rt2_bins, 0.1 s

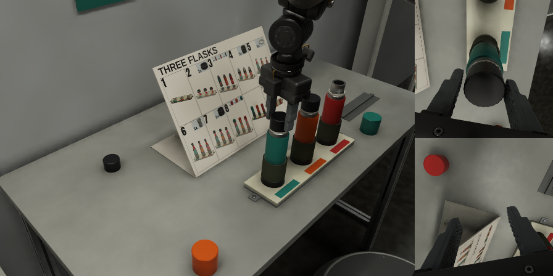R 438 -381 272, 0 0 -100, -100 3 0, 56. L 446 86 198, 0 0 -100, -74 68 0, 50. Base. Camera 434 860 687, 19 -79 -58, -97 -23 0

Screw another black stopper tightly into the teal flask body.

0 128 128 128 128 128 128 125 128 128 128 128 128 128 126 128 128 128
